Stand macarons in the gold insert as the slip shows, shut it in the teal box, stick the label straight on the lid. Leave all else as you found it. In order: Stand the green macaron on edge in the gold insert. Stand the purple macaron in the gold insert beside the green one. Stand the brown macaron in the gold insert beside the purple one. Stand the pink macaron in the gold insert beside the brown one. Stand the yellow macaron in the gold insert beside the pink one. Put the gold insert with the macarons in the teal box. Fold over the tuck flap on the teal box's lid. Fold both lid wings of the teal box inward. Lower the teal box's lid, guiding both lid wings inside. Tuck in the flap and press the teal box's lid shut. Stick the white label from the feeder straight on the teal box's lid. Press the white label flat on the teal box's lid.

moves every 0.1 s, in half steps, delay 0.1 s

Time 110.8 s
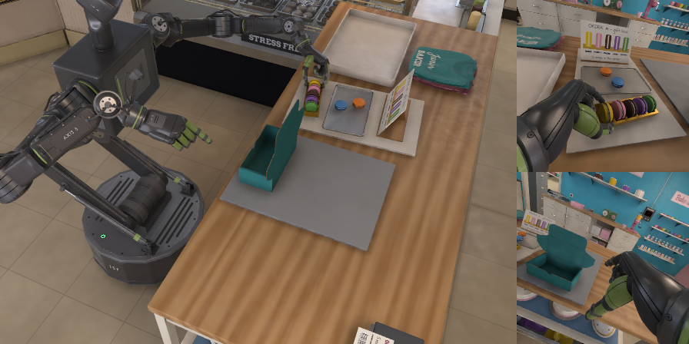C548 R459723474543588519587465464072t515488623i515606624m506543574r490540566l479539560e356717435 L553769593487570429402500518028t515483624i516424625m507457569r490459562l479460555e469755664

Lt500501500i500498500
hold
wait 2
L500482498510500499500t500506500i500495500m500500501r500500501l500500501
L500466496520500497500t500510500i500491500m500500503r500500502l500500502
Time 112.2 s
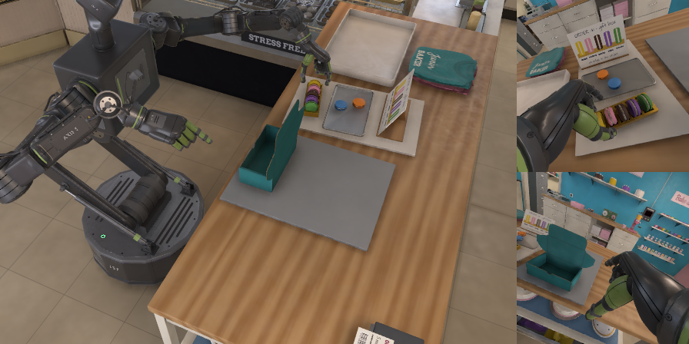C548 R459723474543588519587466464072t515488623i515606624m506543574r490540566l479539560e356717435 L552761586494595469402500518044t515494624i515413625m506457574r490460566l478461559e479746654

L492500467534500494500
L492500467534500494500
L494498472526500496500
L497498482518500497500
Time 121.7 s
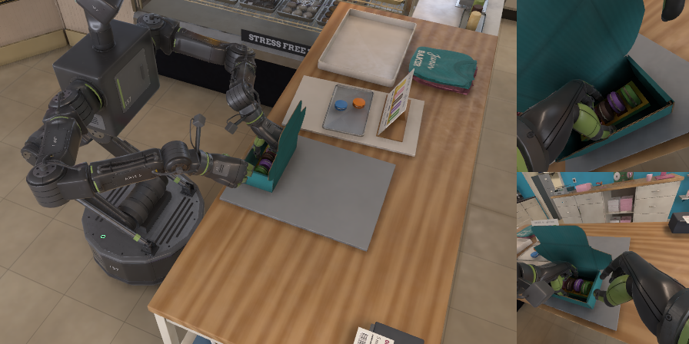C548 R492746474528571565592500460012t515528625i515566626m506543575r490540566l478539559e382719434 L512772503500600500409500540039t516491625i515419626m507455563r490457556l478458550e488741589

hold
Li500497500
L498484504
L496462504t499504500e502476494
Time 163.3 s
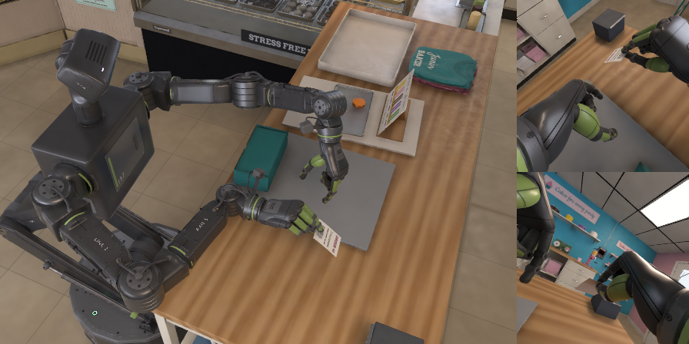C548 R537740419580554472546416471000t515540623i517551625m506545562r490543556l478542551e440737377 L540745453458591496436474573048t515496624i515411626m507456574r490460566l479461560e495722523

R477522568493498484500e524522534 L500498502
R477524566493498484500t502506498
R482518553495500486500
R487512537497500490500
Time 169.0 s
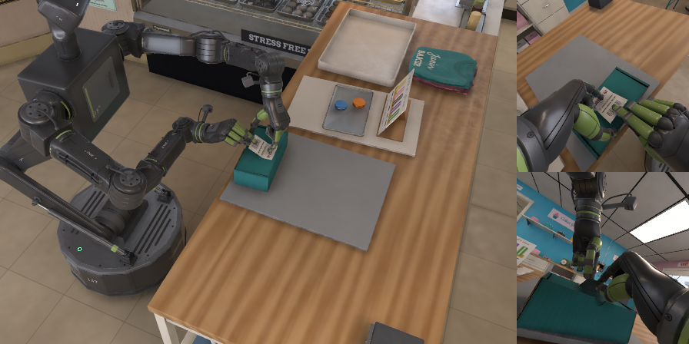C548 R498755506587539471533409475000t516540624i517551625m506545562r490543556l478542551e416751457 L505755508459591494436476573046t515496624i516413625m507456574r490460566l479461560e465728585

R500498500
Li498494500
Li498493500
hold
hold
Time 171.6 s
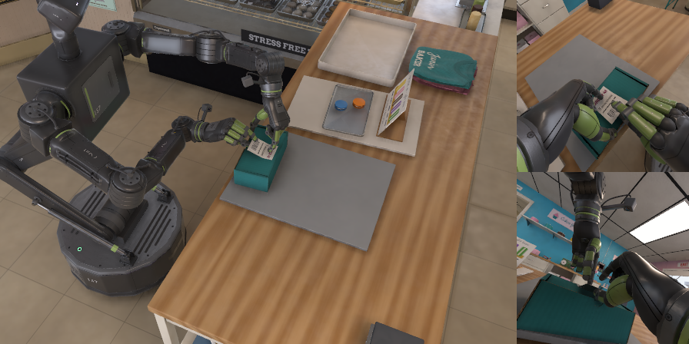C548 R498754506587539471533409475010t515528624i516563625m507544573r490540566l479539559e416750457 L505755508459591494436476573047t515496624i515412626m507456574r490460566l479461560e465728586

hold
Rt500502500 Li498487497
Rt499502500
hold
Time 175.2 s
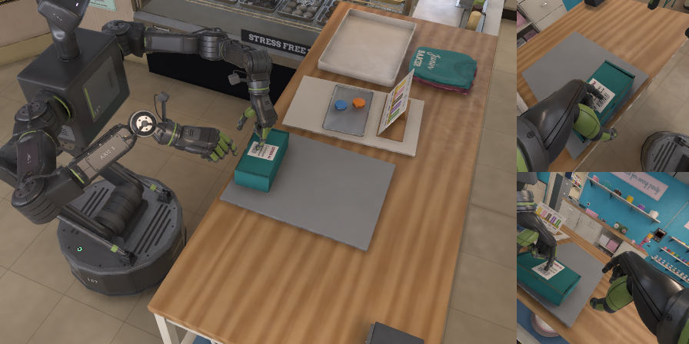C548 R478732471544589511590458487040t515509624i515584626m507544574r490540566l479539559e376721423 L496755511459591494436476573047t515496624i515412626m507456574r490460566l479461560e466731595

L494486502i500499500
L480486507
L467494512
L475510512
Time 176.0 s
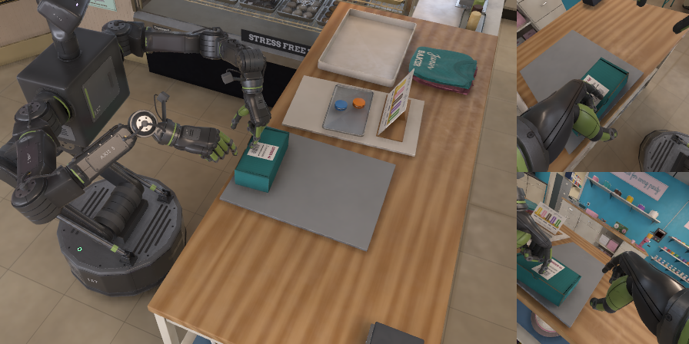C548 R478732471544589511590458487040t515509624i515584626m507544574r490540566l479539559e376721423 L491756513459591494436475572047t515496624i516412626m507456574r490460566l479461560e466733598

L498464506502500500500t499495500i499504500
L503446516497496492500t500495500i500504500
R496496502 L506444532493492484500t500496500i500504500e501476538
L511456543490488479500t500497500i500503500e500482556
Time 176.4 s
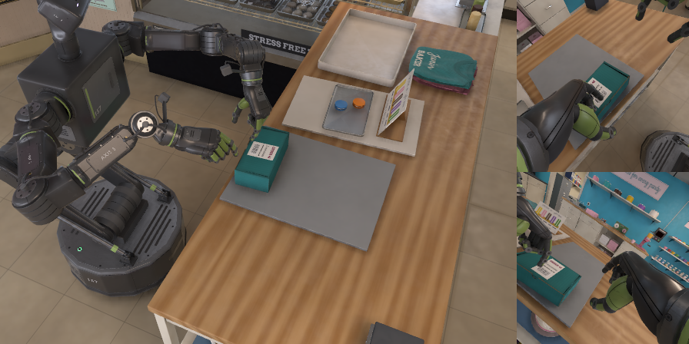C548 R479733471544589511590458487040t515509624i515584626m507544574r490540566l479539559e376721423 L492748515463593493433478571042t515492624i515414626m507456574r490460566l479461560e467730599

L512468551488486475500t500490500i500510500m500500498r500499498l500500498
L514474553486486473500t500496500i500504500m499500500r500499500l501500500
L514476553486486473500t500502500i500497500r500500501
L514474553488484471500m500500501l500500501
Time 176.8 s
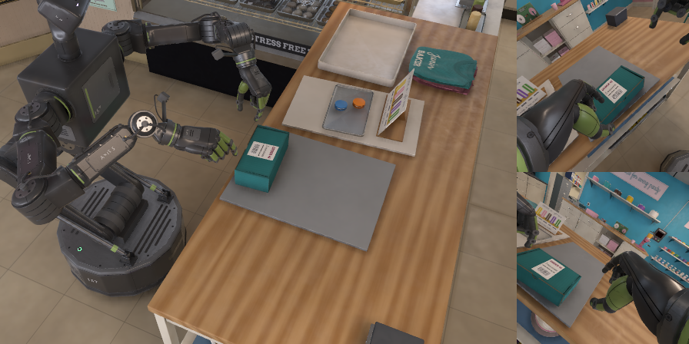C548 R478733471544589511590458487040t515509624i515584626m507544574r490540566l479539559e376721423 L496742525482597482424498565032t515486625i515421626m506456573r490459565l479461559e466728614

L514474553488484471500t500504500
L512476551488486473500
L512478551486486473500
L514476551486484471500
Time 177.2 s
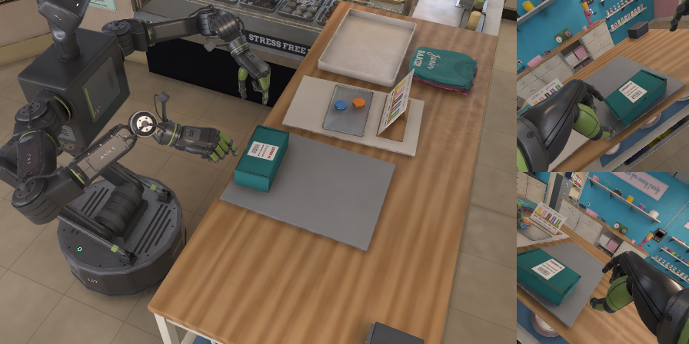C548 R478733471544589511590458487040t515509624i515584626m507544574r490540566l479539559e376721423 L500737536506596472419521555039t515490625i515416626m506456574r490460566l478461560e462730628

L514478549488484473500
L509482541490488479500
L506486530493492484500
hold
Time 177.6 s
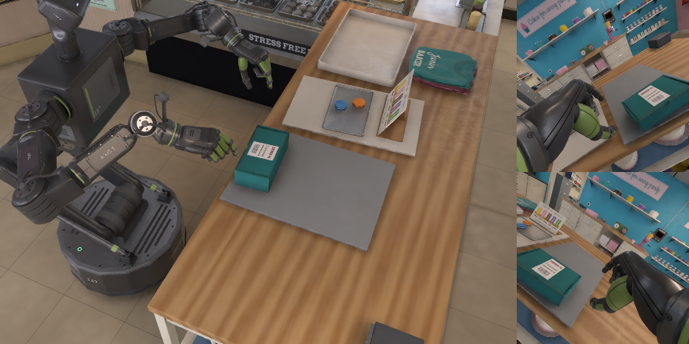C548 R478733471544589511590458487040t515509624i515584626m507544574r490540566l479539559e376721423 L503733545526590465420540544040t515490625i515416626m506456574r490460566l478461560e457733639

hold
L498498500500500500500
hold
hold
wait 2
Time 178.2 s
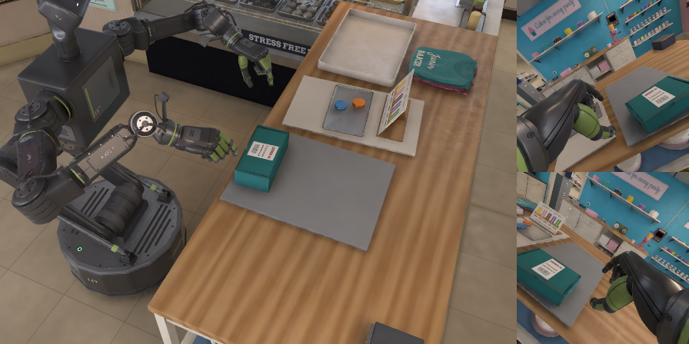C548 R478733471544589511590458487040t515509624i515584626m507544574r490540566l479539559e376721423 L504732546528589465420542543040t515490625i515416626m506456574r490460566l478461560e456733641

R496496502
hold
hold
hold
hold
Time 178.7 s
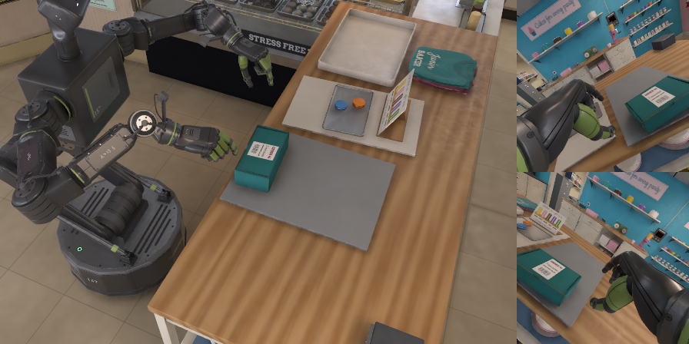C548 R478732471544589511590458487040t515509624i515584626m507544574r490540566l479539559e376721423 L504732546528589465420542543040t515490625i515416626m506456574r490460566l478461560e456733641

hold
hold
hold
hold
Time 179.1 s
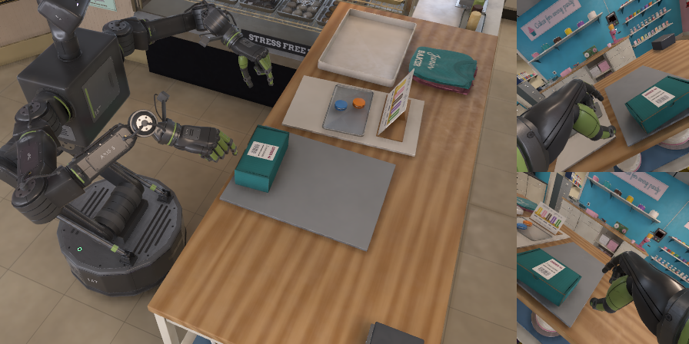C548 R478732471544589511590458487040t515509624i515584626m507544574r490540566l479539559e376721423 L504732546528589465420542543040t515490625i515416626m506456574r490460566l478461560e456733641

hold
hold
hold
hold
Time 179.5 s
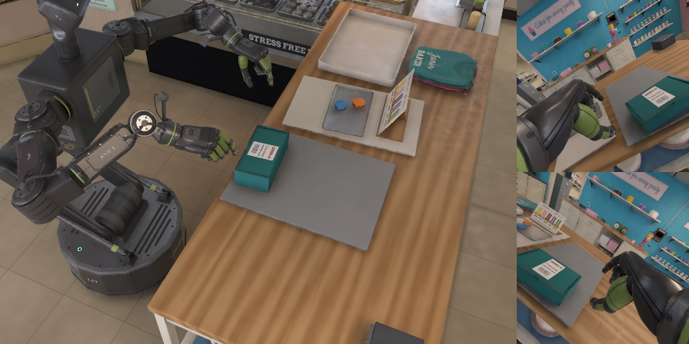C548 R478732471544589511590458487040t515509624i515584626m507544574r490540566l479539559e376721423 L504732546528589465420542543040t515490625i515416626m506456574r490460566l478461560e456733641

done
